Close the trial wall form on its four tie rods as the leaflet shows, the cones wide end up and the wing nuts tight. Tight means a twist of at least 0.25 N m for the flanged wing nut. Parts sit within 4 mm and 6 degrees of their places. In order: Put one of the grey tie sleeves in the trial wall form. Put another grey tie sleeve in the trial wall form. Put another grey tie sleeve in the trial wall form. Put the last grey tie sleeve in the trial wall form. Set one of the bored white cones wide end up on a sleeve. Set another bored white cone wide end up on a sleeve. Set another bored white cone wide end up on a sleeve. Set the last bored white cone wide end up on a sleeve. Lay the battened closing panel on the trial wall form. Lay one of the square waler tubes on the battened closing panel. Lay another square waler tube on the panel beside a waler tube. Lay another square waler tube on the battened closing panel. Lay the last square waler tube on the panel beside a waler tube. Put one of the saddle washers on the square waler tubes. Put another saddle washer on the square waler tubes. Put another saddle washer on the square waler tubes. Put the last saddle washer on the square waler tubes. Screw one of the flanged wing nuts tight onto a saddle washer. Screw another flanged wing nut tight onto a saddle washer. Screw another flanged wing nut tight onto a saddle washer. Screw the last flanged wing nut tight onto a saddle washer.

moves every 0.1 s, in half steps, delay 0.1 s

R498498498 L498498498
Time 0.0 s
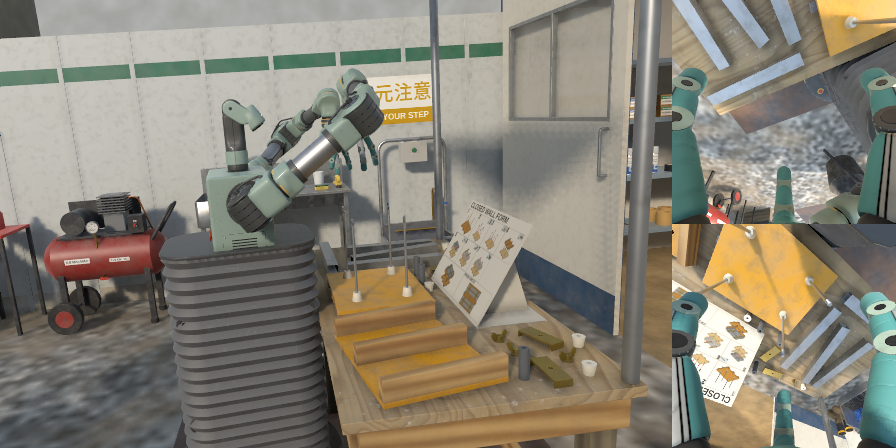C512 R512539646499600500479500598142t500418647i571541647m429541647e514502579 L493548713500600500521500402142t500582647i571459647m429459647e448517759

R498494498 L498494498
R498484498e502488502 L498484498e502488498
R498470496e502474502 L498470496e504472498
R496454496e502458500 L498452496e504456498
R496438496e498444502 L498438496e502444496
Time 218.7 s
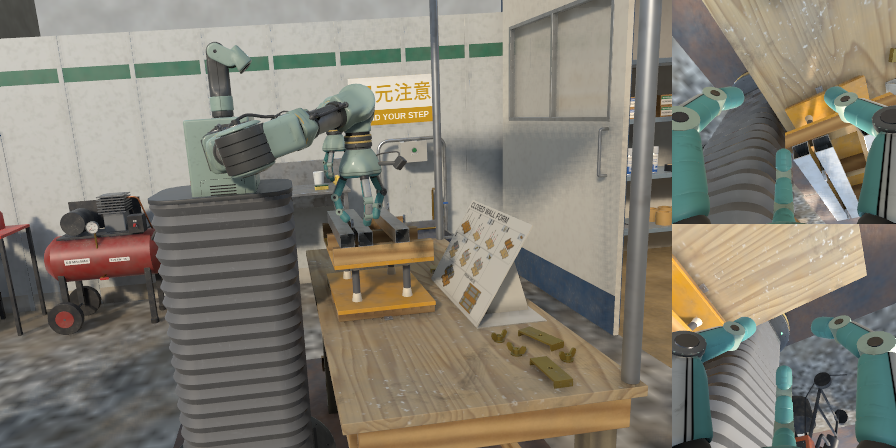C512 R510556529500600500424500435060t500462646i532519647m467519646e457513485 L495555723500600500599500516084t500550647i543475647m457475647e442509768

L462504584
L476502550
L489500525
L495498507
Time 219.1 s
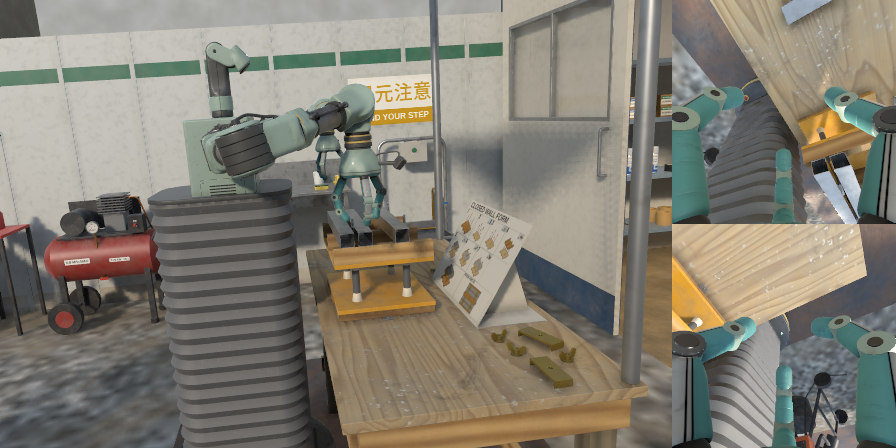C512 R510556529500600500424500435060t500462646i532519647m467519646e457513486 L489556739500600500599500516084t500550647i543475647m457475647e428512771

hold
hold
hold
hold
hold
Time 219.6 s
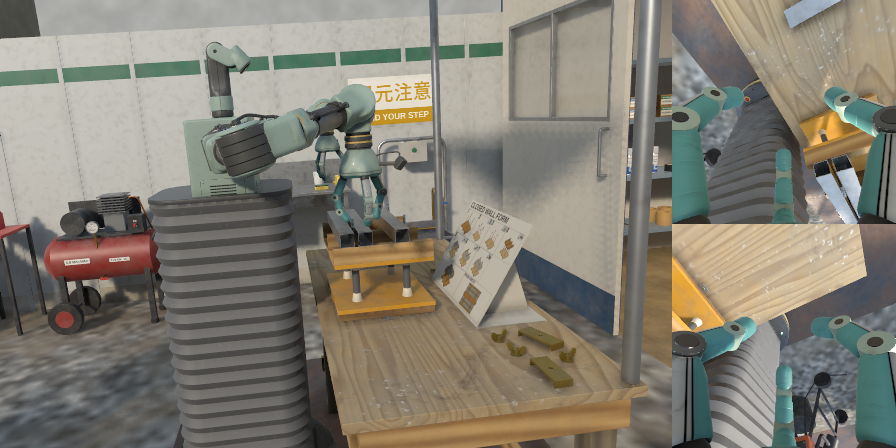C512 R510556529500600500424500435060t500462646i532519647m467519646e457513486 L488556740500600501599500516084t500550647i543475647m457475647e427512771

hold
L498498498
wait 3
L498498500 B500500501
B498502509
B496504523
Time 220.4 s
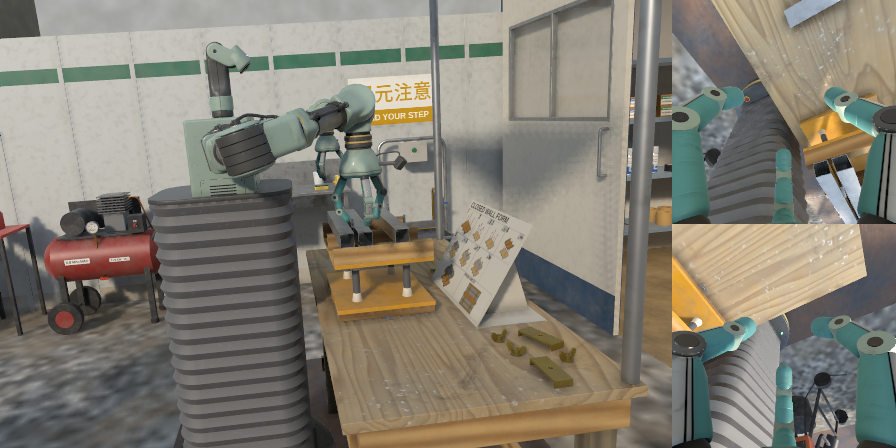C512 R510556529500600500424500435060t500462646i532519647m467519646e457512486 L488556739500600501599500516084t500550647i543475647m457475647e427512771

B493507540
B490509554
B487511565
B486512572
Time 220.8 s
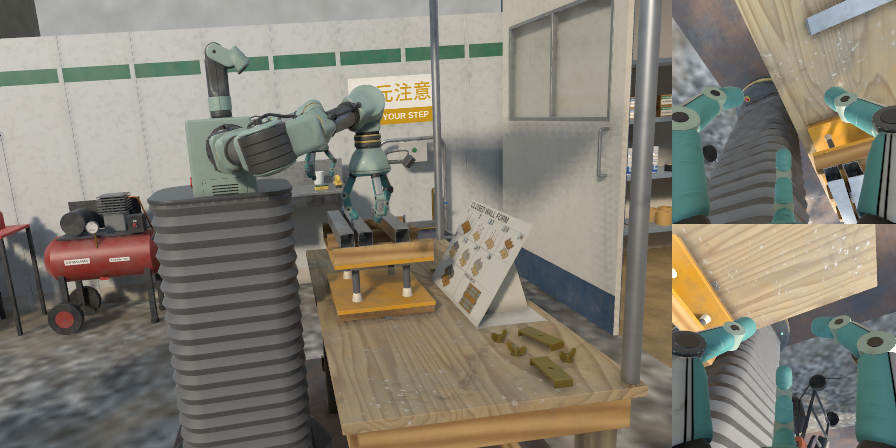C512 R517557541500600500431500428060t500462646i532519647m467519646e468513493 L474556748500600501597500526084t500550647i543475647m457475647e409512774

B486513574
B487512571
B488511564
B490509553
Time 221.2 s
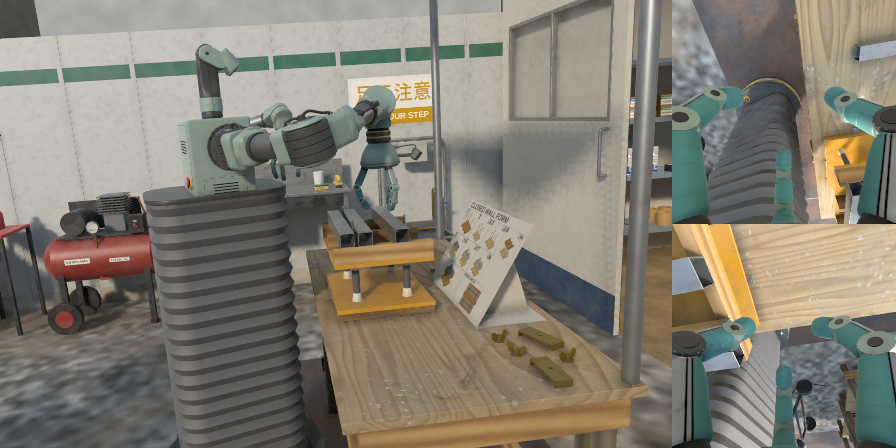C512 R525556569500600500447500415060t500462646i532519647m467519646e487512511 L441556763500600501589500545084t500550647i543475647m457475647e373512774

L502496496500500500500 B493506539
L500496496 B496503522
B499502512
B501502515
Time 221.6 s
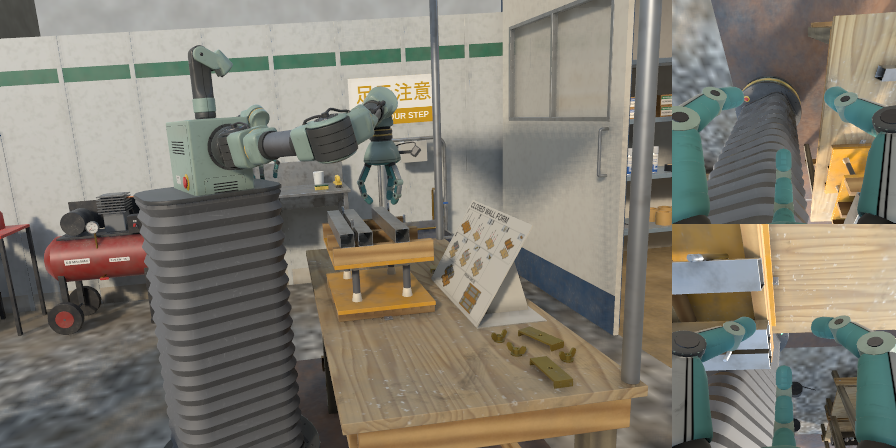C512 R527556585500600500457500409060t500462646i532519647m467519646e497512523 L420556768500600500583500556084t500550647i543475647m457475647e352512771

B502504530
B503506547
B503509561
B503510570
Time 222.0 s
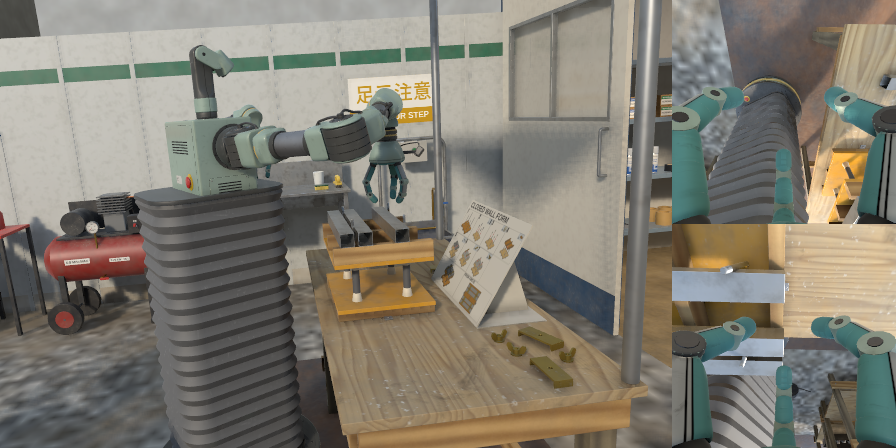C512 R531557596500600500465500407060t500462646i532519647m467519646e505513533 L411556770500600501579500562084t500550647i543475647m457475647e342512769

B503510574
B504510572
B503509567
B503508558
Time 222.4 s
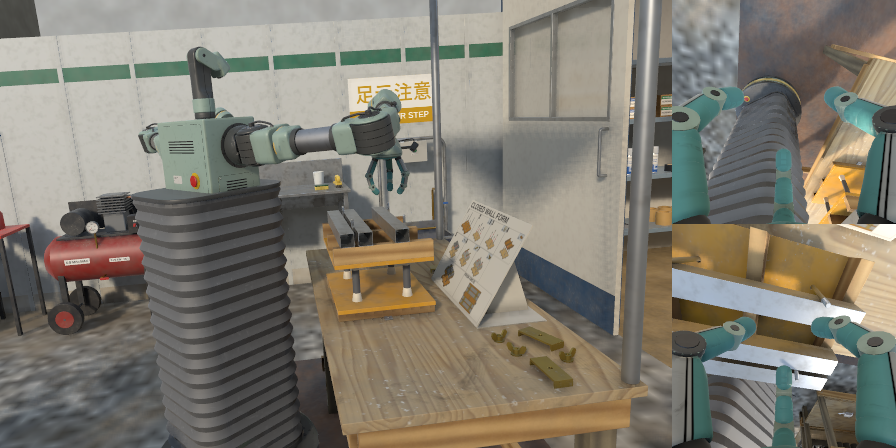C512 R534556628500600500484500401060t500462646i532519647m467519646e522512560 L381556774500600500564500576084t500550647i543475647m457475647e314512758

B502506545
B502504529
B501501514
B502499512
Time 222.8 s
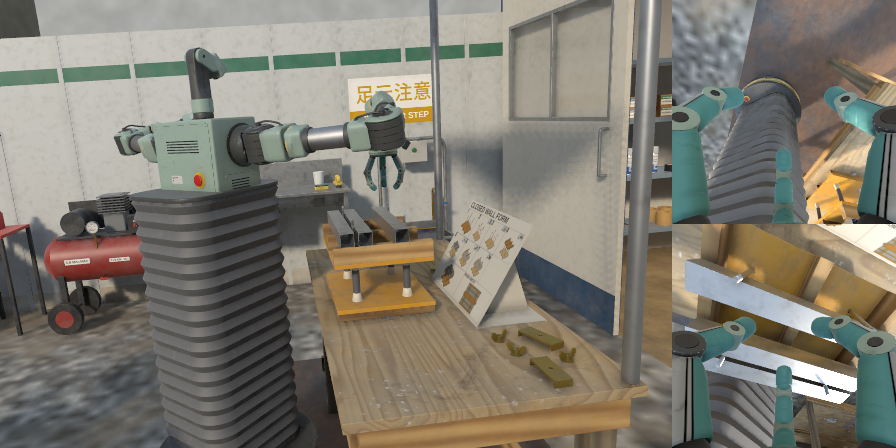C512 R533556649500600500498500400060t500462646i532519647m467519646e530512580 L361556773500600500554500584084t500550647i543475647m457475647e297512748

B505497523
B510495540
B514493555
B516493566
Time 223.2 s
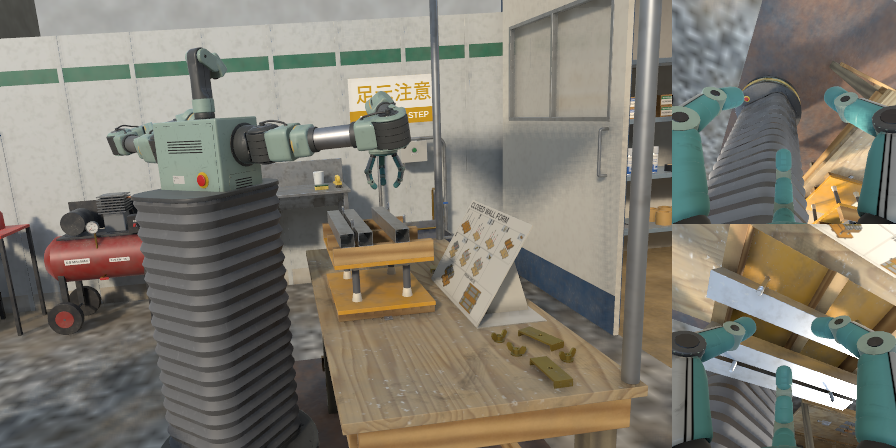C512 R534556658500600500504500400060t500462646i532519647m467519646e535513590 L355556771500600501548499588084t500550647i543475647m457475647e292512743

B517493572
B518493574
B517492571
B515493565
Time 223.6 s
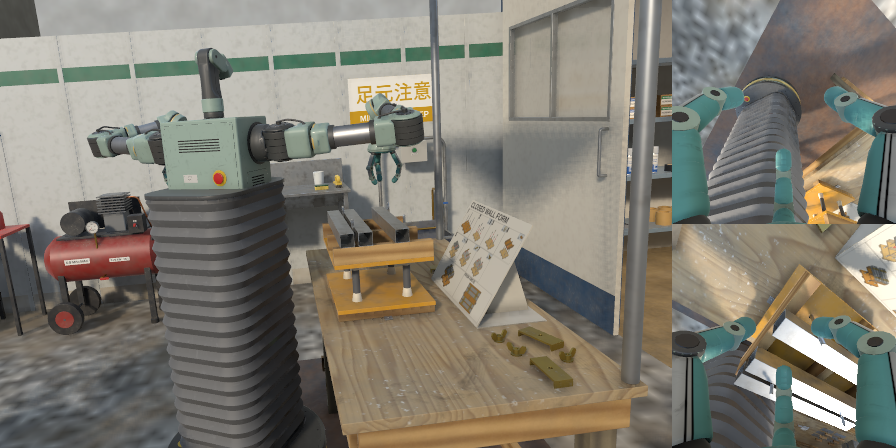C512 R534556690500600500524500403060t500462646i532519647m467519646e549512622 L337556766500600500530500595084t500550647i543475647m457475647e281512725

B512494554
B509496540
B506497523
hold
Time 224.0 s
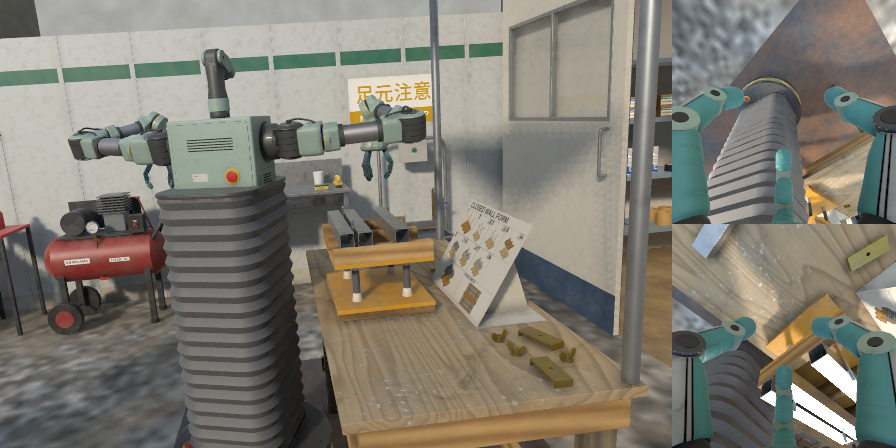C512 R530556714500600500539500408060t500462646i532519647m467519646e555512650 L323556757500600500514500599084t500550647i543475647m457475647e274512708

hold
hold
hold
hold
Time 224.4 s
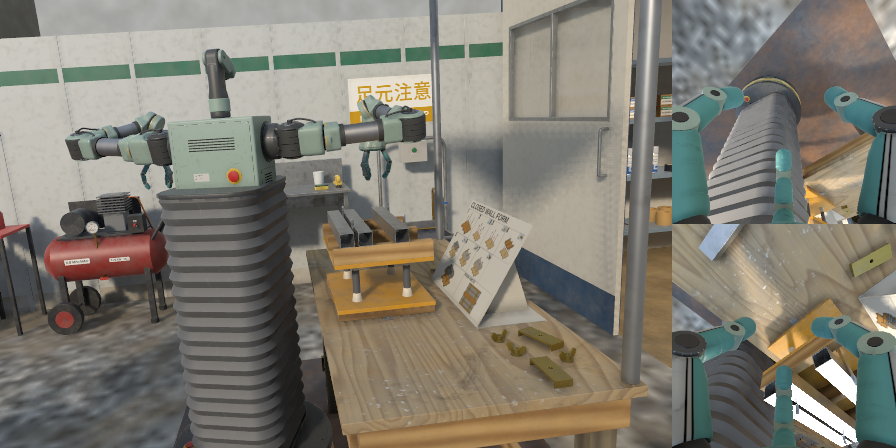C512 R529556716500600500540500408060t500462646i532519647m467519646e555513652 L321556756500600500513500599084t500550647i543475647m457475647e273512707

hold
E495500
E477500
E449500
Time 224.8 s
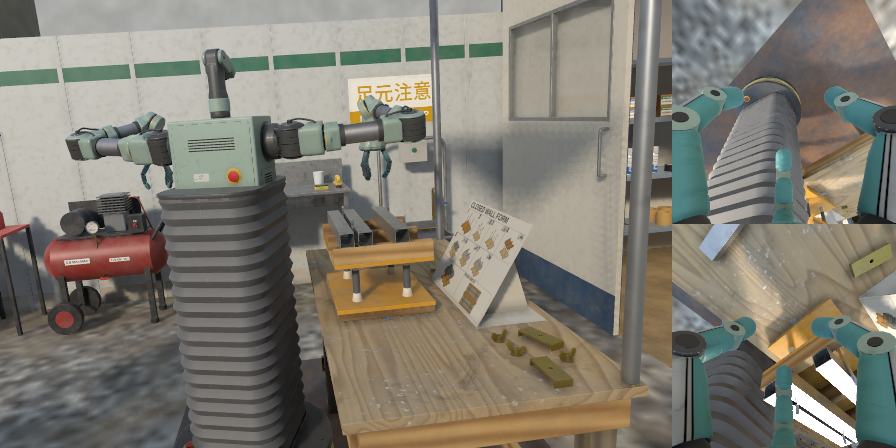C512 R529556716500600500540500408060t500462646i532519647m467519646e555512652 L321556757500600500513500599084t500550647i543475647m457475647e273512707

E416500
E384500
E359500
E343500
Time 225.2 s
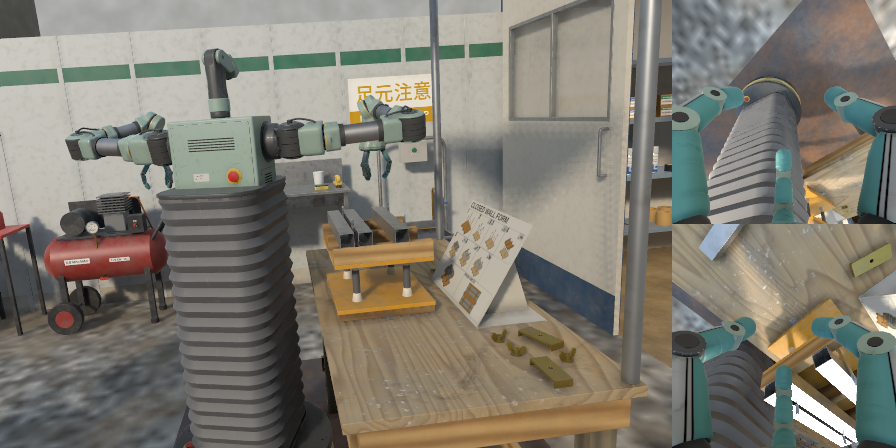C512 R529556716500600500540500408060t500462646i532519647m467519646e555513652 L321556756500600500513500599084t500550647i543475647m457475647e273512707

E337500
E342500
E356500
E379500
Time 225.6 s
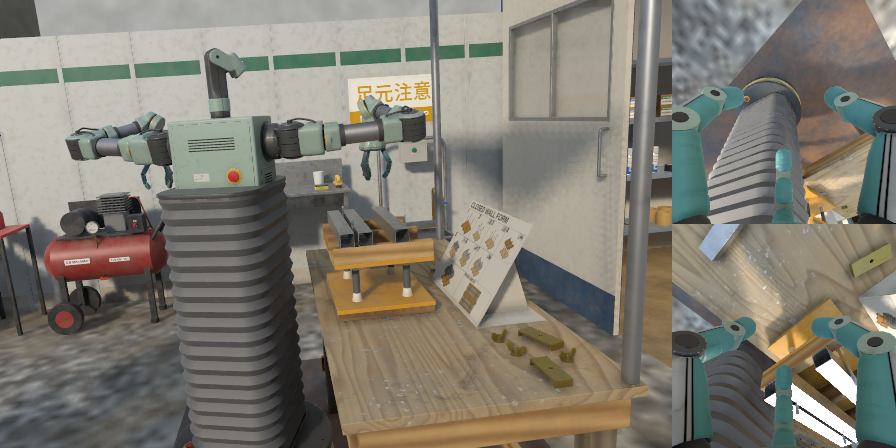C512 R529556716500600500540500408060t500462646i532519647m467519646e555512652 L321556756500600500513500599084t500550647i543475647m457475647e273512707

E410500
E445500
hold
hold
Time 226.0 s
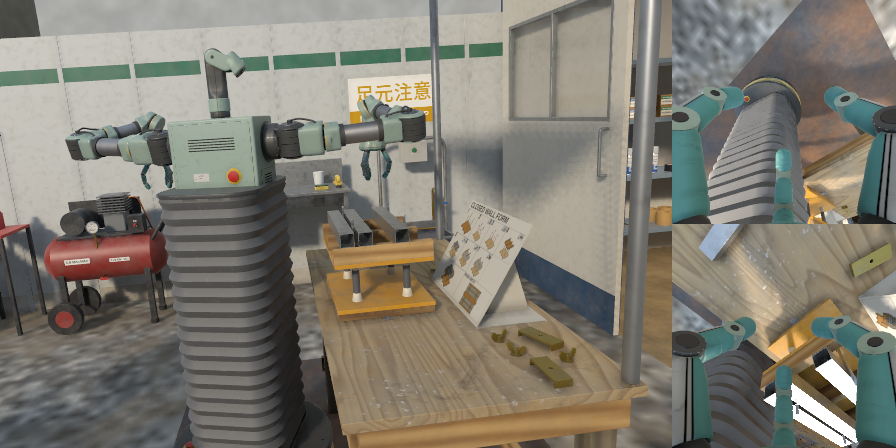C512 R529556716500600500540500408060t500462646i532519647m467519646e555512652 L321556756500600500513500599084t500550647i543475647m457475647e273512707

hold
hold
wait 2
R502510508t500496500i504503500m496502500
R506526522500502500500t500493500i507504500m494504500
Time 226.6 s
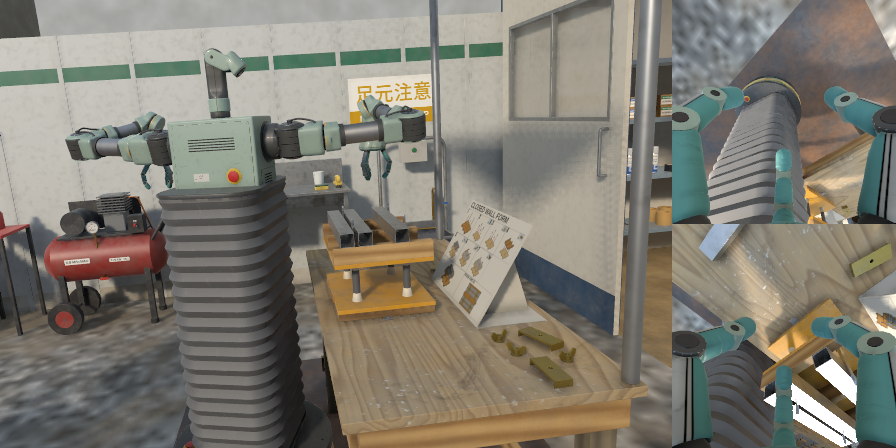C512 R529556716500600500540500408060t500462646i533519647m467519646e555512652 L321556756500600500513500599084t500550647i543475647m457475647e273512707

R515558546500504500500
R521582564500508500500
R521592568500510500500
R521590564500512500500
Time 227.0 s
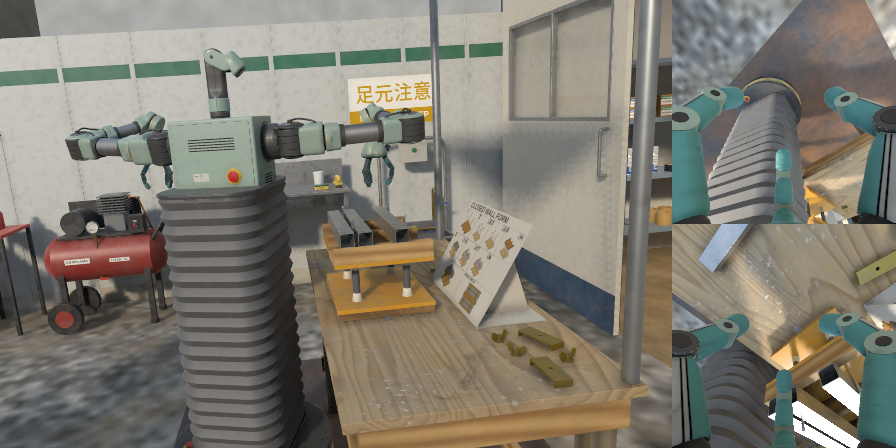C512 R531565723500600500538500407073t500455646i539522647m462522646e555514656 L321556756500600500513500599084t500550647i543475647m457475647e273512707

R519584558502512500500
R517582556502514500500
R517578552502514500500
R515574550502514500500
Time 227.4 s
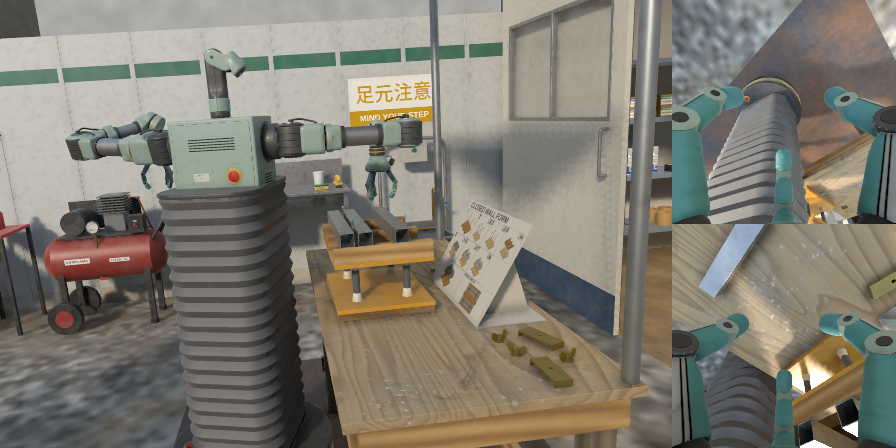C512 R534579733500600500531500405074t500455646i539522647m461523646e554518664 L321556756500600500513500599084t500550647i543475647m457475647e273512707

R515568546502512498500
R515564544502512498500
R515566546500512498500
R515570548500512500500
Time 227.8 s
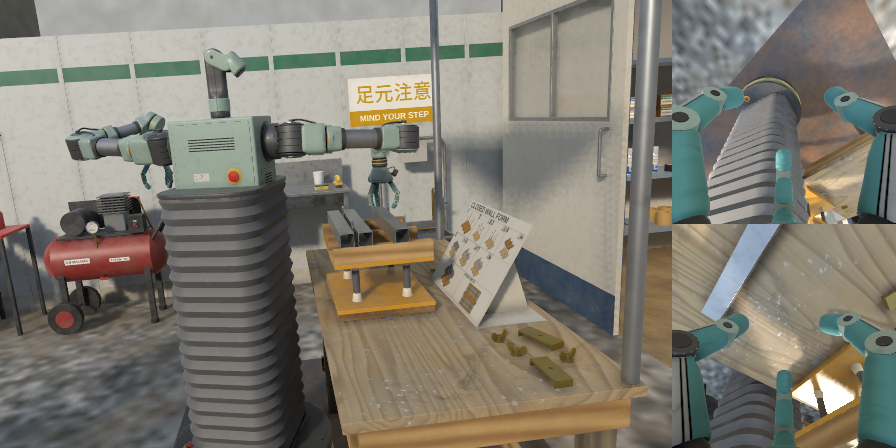C512 R537590740500600500525500403074t500455646i539522647m461523646e553522671 L321556756500600500513500599084t500550647i543475647m457475647e273512707

R515570548500512500500
R515568546502512500500
R515568546502512500500
R515574550502512500500
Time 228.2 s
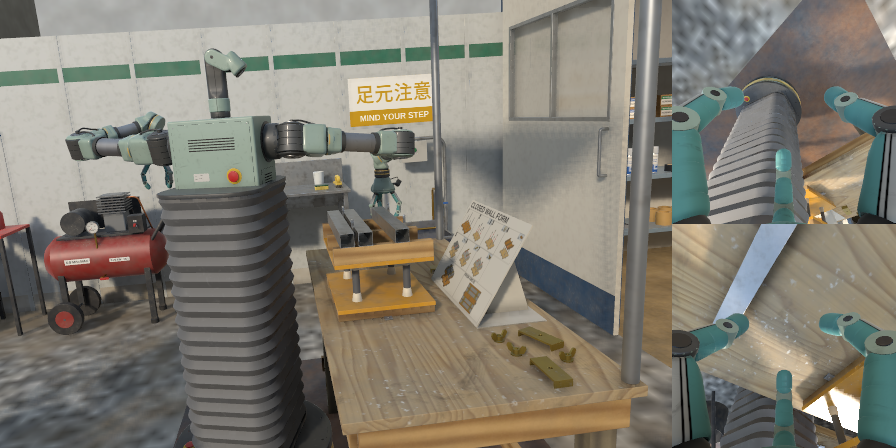C512 R539601748500600500518500402074t500455646i539523647m461523646e550527679 L321556756500600500513500599084t500550647i543475647m457475647e273512707

R517590558500514500500
R519602566500514500500
R519596558
R515576544502508498500
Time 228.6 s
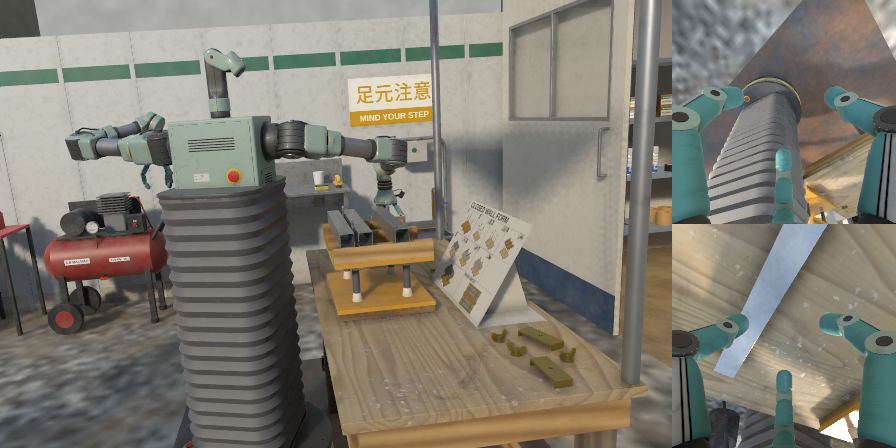C512 R542615757499600499511499401074t500455646i539523647m461523646e545535688 L321556756500600500513500599084t500550647i543475647m457475647e273512707

R508544524
hold
hold
hold
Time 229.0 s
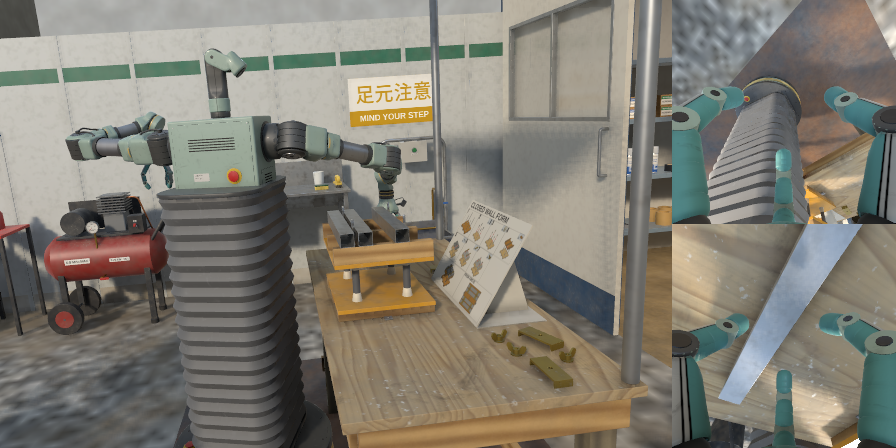C512 R544623762500600500508500400074t500455646i539523647m461523646e540541695 L321556756500600500513500599084t500550647i543475647m457475647e273512707

hold
hold
R500512500
R500526498500498500500
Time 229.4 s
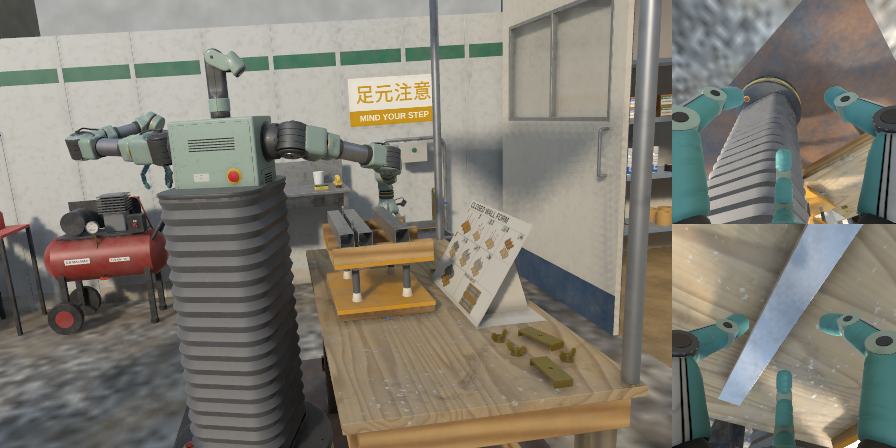C512 R544623762500600500508500400074t500455646i539523647m461523646e540541695 L321556756500600500513500599084t500550647i543475647m457475647e273512707

R500546498
R498558496
R500558498
R500550498t500504500i496498500m503498500
